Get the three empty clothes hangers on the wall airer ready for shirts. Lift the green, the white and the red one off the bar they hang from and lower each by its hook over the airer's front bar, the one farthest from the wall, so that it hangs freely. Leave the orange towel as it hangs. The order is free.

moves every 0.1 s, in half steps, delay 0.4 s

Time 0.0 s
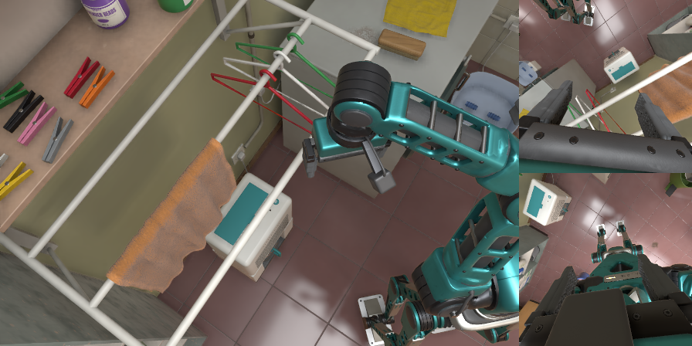C570 R608666335500600500598500519094e670646315 L523666314500600500402500481094e585646295

hold
L491494496501502502500
L475484488501506506500
L453470476505512513500
L430454463509518520500
L418444454509522525500
L416442450509524525500e441492475
L418442447510524526500e441496475
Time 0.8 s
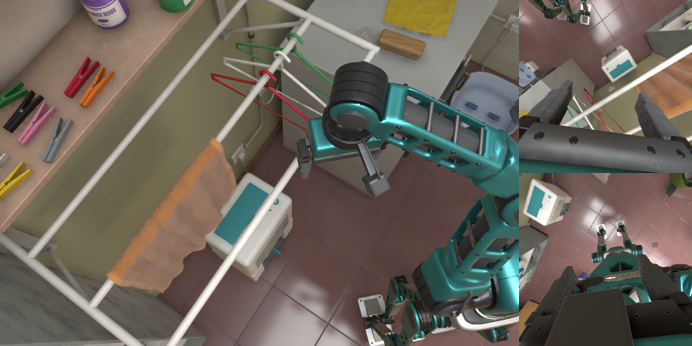C570 R609666335500600500598500519094e670646315 L517662311494600502401495486094e581645293

L423446447508524527500e443498467
L428446444509524529500e446500459
L433446441509524529500e445502462
L440450441509522529500e445506471
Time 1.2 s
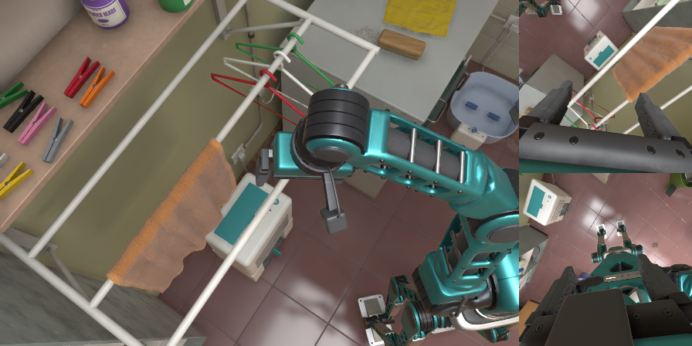C570 R608666335500600500598500519094e670646315 L499649300477597512403477503094e568643287

L449454444508520527500e445510475
L459458450506518527500e449514478
L470466457505516525500e463512482
L479472461503514521500e471510484
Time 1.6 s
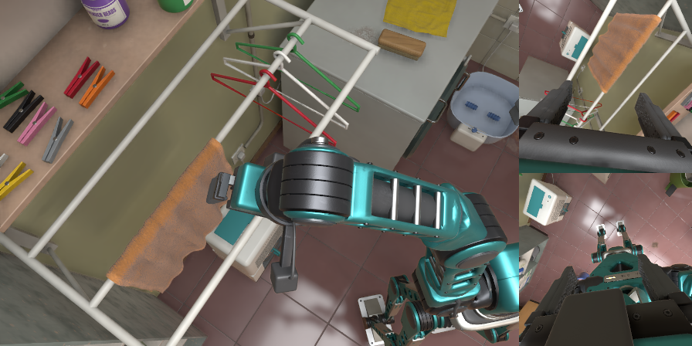C570 R608666335500600500598500519094e670646315 L484637287460589524412456517094e555644279

L484474463501512522500e481506490
L489474460498512529500e506498503
L502474462494512535500
L518482474491508537500
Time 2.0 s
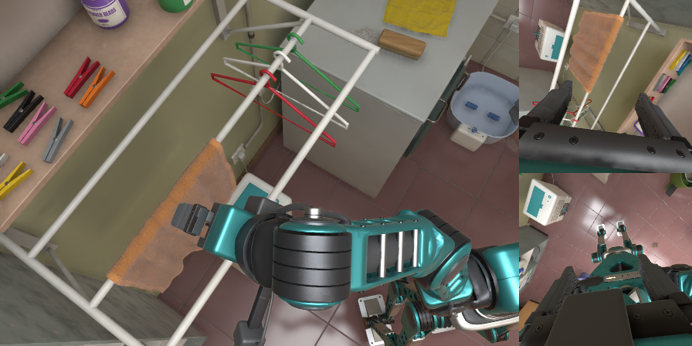C570 R608666335500600500598500519094e670646315 L477630276448579532424440526094e545646274

L531496490487500535500
L542510509481494531500
L550522525477490529500
L554532536477488529500
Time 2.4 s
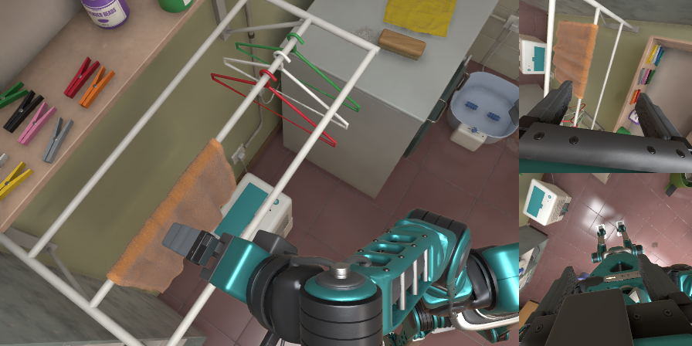C570 R608666334500600500598500519094e670646315 L477625269433566534444425534094e551645280

L554538544478486526460
L554542548478486526460
L552548553478486526460e534596611
L550552557479486523460e502620611
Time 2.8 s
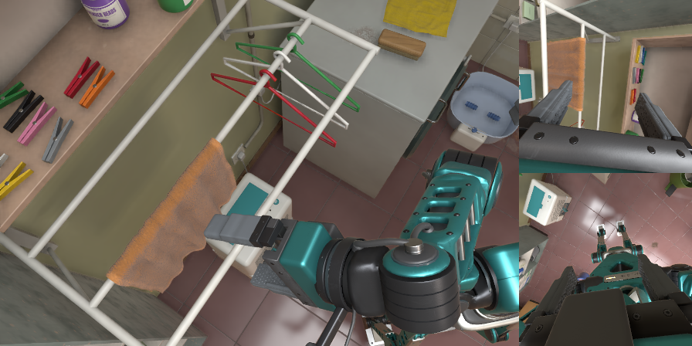C570 R609666335500600500598500519094e670646315 L488629273417552520461419544094e567650305

L548554563479486525461e481636599
L547556565478488526500e471652584
L547560565478488526500e482658562
L545564565479490528500e481664540
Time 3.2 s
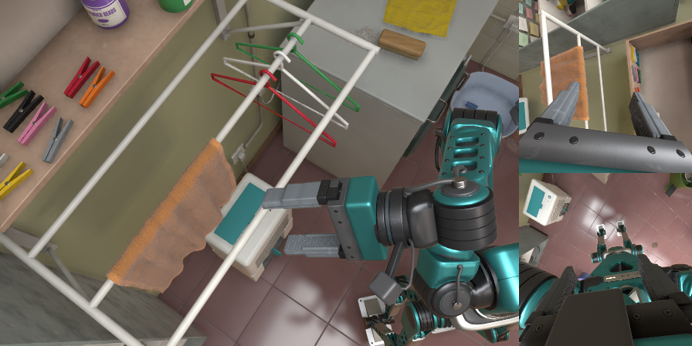C570 R609666335500600500598500519094e670646315 L500639285406535503472421554066e575671330

Re499500498 L543566565479494528500e484668520
L538568566480496527500e498672501
L536570565481496528500e501670477
L536572565480498529500
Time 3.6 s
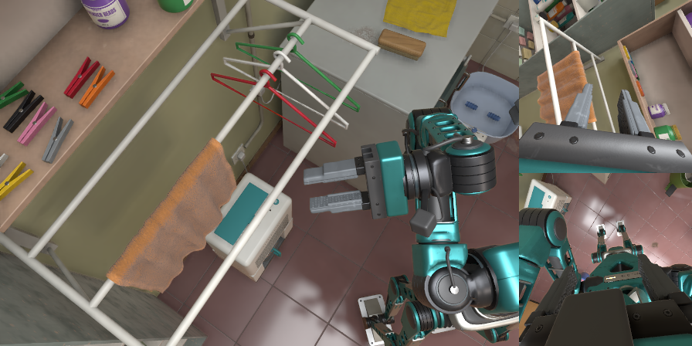C570 R609666335500600500598500519094e670646315 L510652300401513491484426565036e571707344

L534576561480500529500
L531580561480504529500
L530584559479506528500e492640390
L528586555480506527500
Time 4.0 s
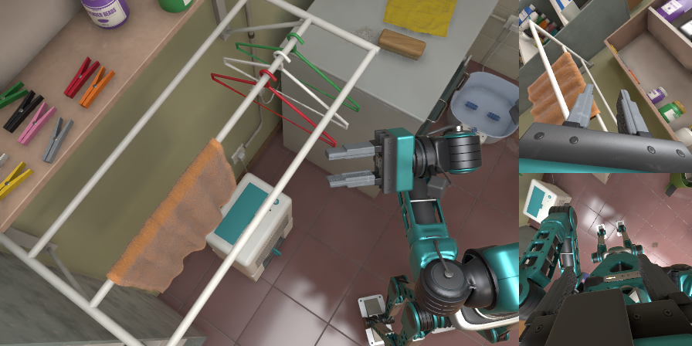C570 R609666335500600500598500519094e670646315 L519667314401489488498435576036e571745340

L527588554481508528500
L523590551480512529500
L521592546479514528500
L520594541480514527500
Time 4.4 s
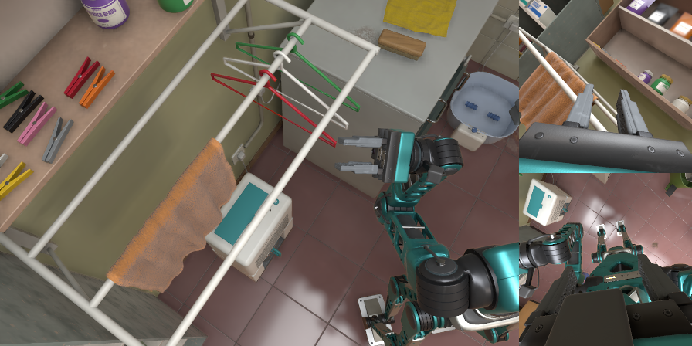C570 R609666335500600500598500519094e670646315 L526685327406465495514449585036e568776316

L519594540480516527500
L518594536480518527500e440498391
L515594531482518526500e440486407
L514594526482518526500e445478421
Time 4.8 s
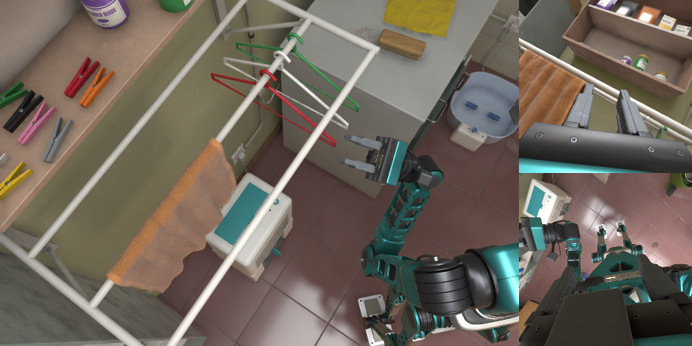C570 R609666335500600500598500519094e670646315 L531706337417445510532468589036e558790285

L512586521483518523500
L508562514488514516500
L505538509491508509500
L502516504
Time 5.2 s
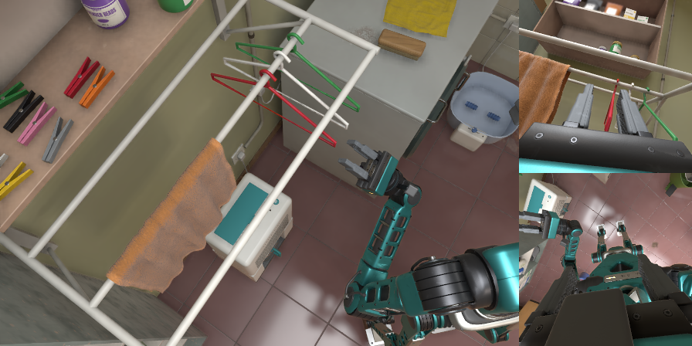C570 R608666335500600500598500519094e670646315 L535727345433432530550490586036e545787263

hold
hold
L485494510
L473486522
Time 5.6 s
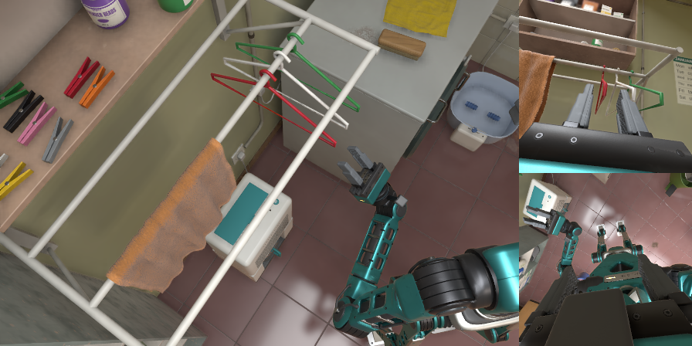C570 R608666335500600500598500519094e670646315 L536737347442429540556500583036e540784257

L464480526
L461476528500500500464
L465476524
L474480519
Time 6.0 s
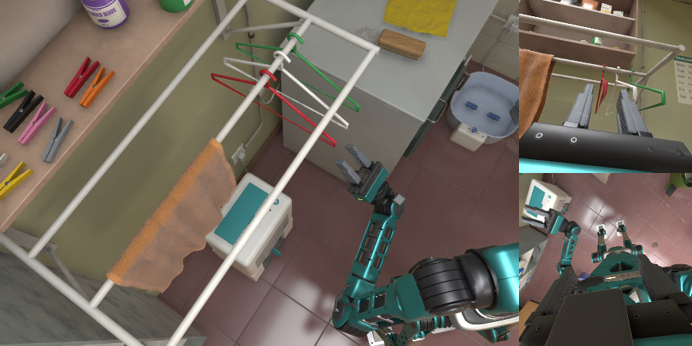C570 R609666335500600500598500519094e670646315 L533735349442429539556500583036e539784259

L487488509
L496496502
hold
hold
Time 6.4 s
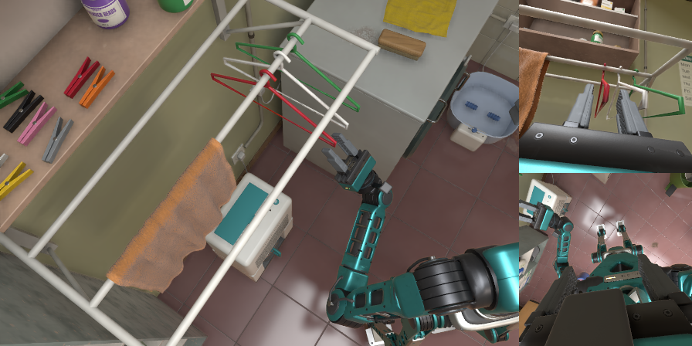C570 R608666335500600500598500519094e670646315 L526730354442429539556500583027e536783264

L500500500
hold
hold
L495494503
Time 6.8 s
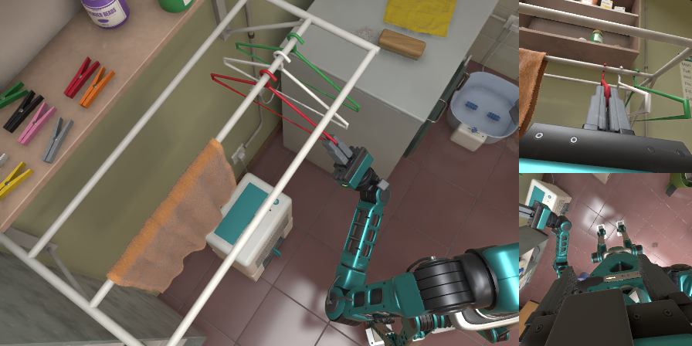C570 R609666335500600500598500519094e670646315 L525730355441429539556500583007e535782264

L489486508
L485480510
L482480512
L483480511
L489486508
L493492504
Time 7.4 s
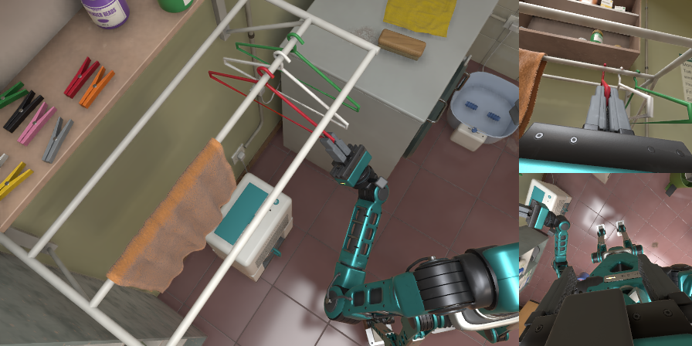C570 R608666335500600500598500519094e670646315 L523727356441429540556500583007e534782265

hold
hold
hold
L489504508
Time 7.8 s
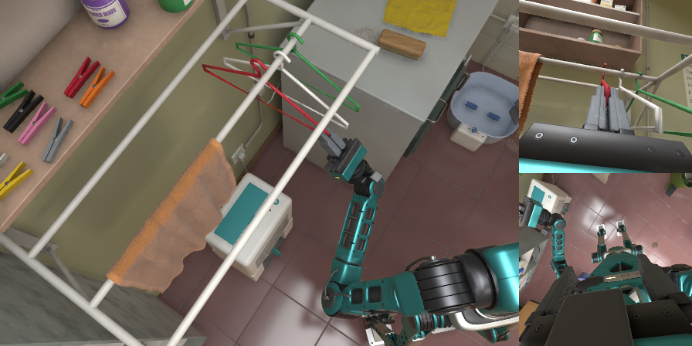C570 R609666335500600500598500519094e670646315 L520724358441429540556500583007e533781267

L477512517
L478526514
L486540508e496498497
L504554498e503502489
L522556486e514508483
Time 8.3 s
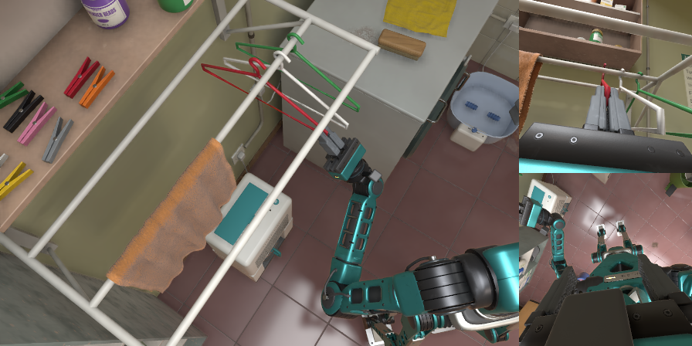C570 R609666335500600500598500519094e670646315 L519724359441429539556500583007e532781269

L542546472e521512475
L555530463e523512471
L558506457e522510470
L561482453e520506471
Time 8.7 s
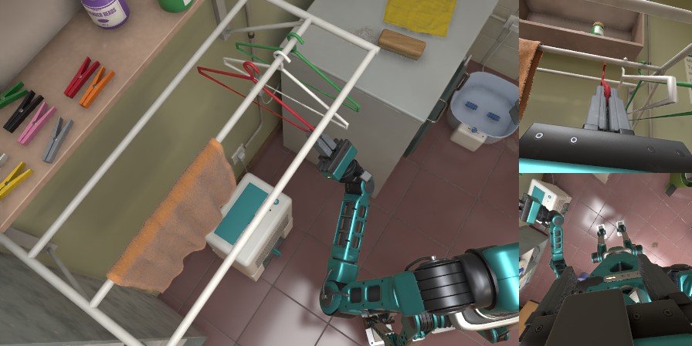C570 R608666335500600500598500519094e670646315 L517734360442429540556500583007e533781266

L562460450e519504472
L560446447e518504474
L555444447e517504477
L550450450
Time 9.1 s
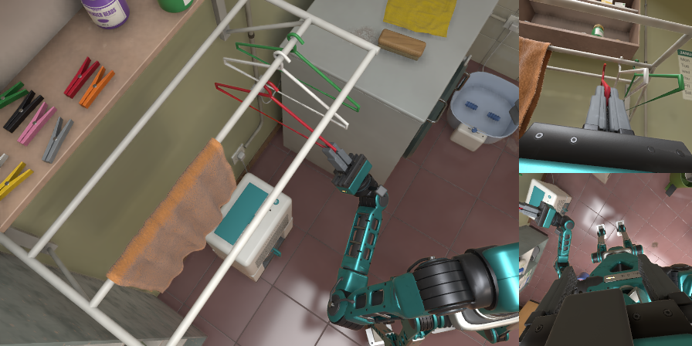C570 R609666335500600500598500519094e670646315 L529739352441430540556500583007e538784259

L543468449
L537484450
L530496459
L524506469
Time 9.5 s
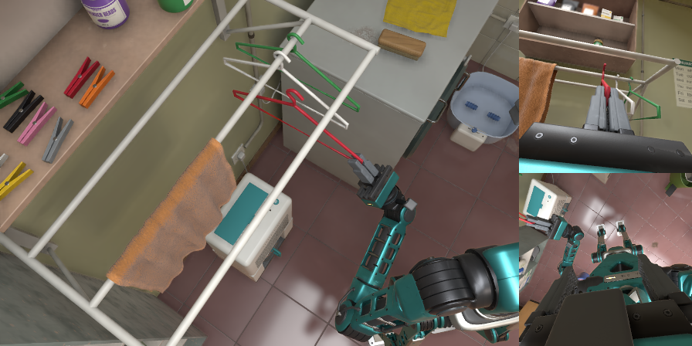C570 R609666335500600500598500519094e670646315 L542727340441430540556500583007e543785254

L522514479
L519518485
L517520489
L513516491
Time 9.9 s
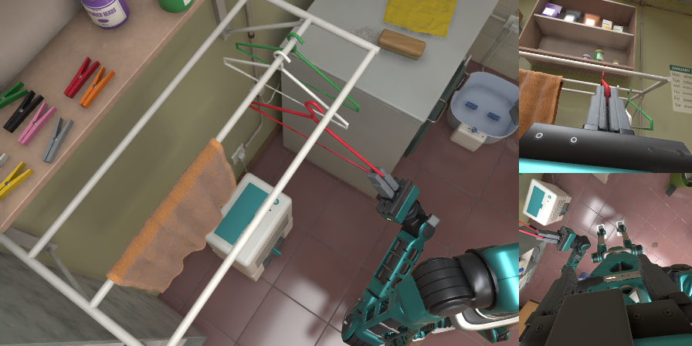C570 R609666335500600500598500519094e670646315 L550725330441429540556500583007e545784247

L509510495
hold
hold
hold
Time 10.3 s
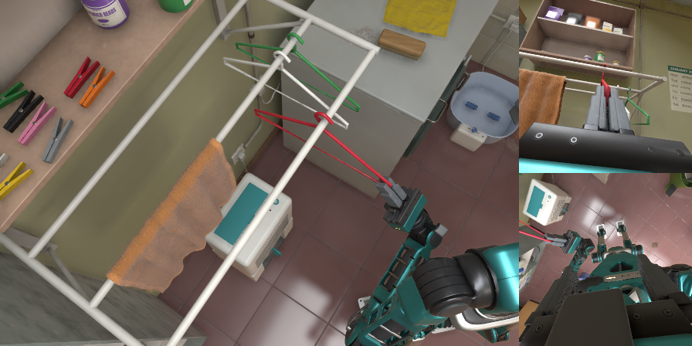C570 R608666335500600500598500519094e670646315 L554729326441429539556500583007e547784244

L502502499500500500529
hold
hold
hold
hold
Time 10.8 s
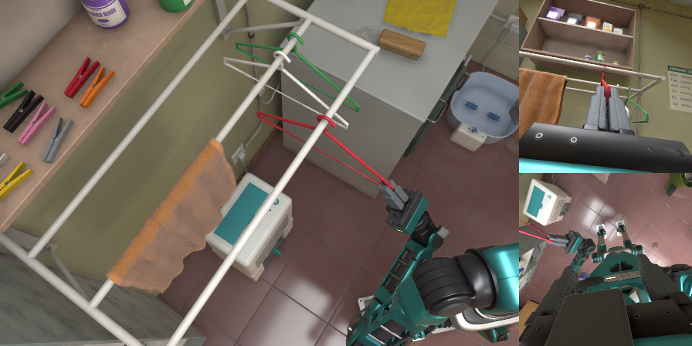C570 R608666335500600500598500519094e670646315 L555729326441429539556500583007e547784244

hold
L502506499
L504520495
L507536496
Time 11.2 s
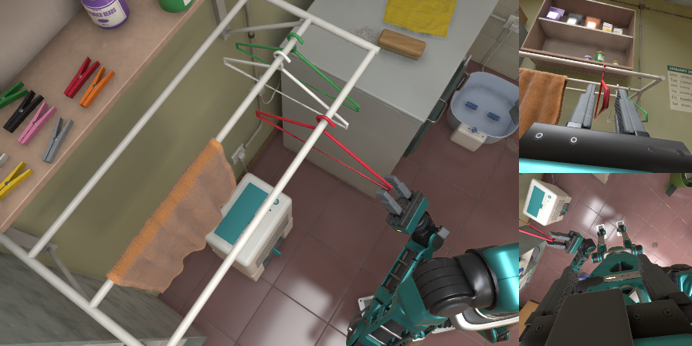C570 R609666335500600500598500519094e670646315 L555730326441429539556500583036e547784244

L511544499
L508540510
L499526528
L491512550
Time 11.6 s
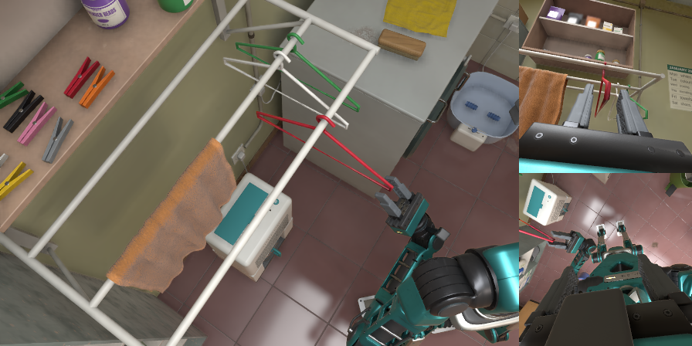C570 R609666335500600500598500519094e670646315 L556734325441429539556500583036e547783243

L484504575
L478500589
L474498594
L464492588
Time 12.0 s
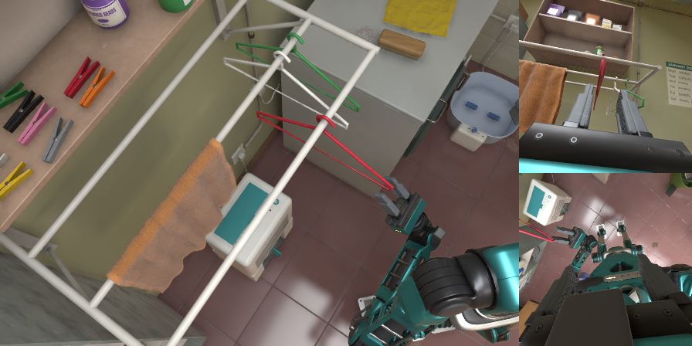C570 R608666335500600500598500519094e670646315 L556740331441429539556500583036e549786248

L455488575
L453486556
L462488535
L477492517
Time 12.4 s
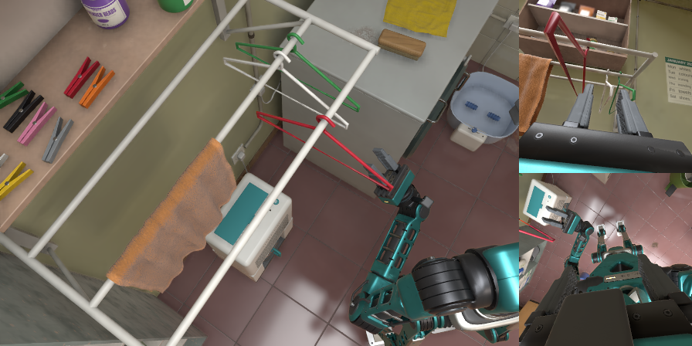C570 R609666335500600500598500519094e670646315 L550739351441429539556500583036e550789264

L492496507
L498498501
L500500500
hold
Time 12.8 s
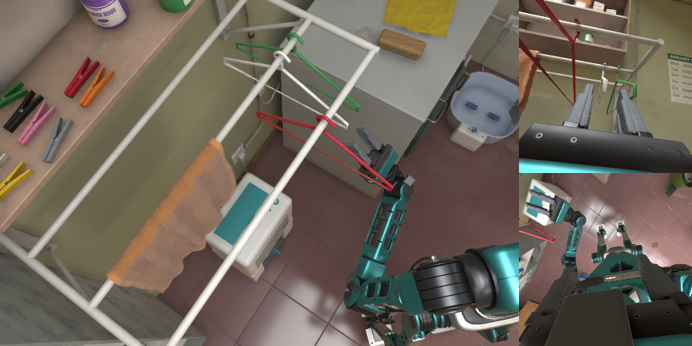C570 R608666335500600500598500519094e670646315 L542737360441429539556500583036e548788271

L495496503
L487488509
L476480515
L470476521
L470474521500500500464
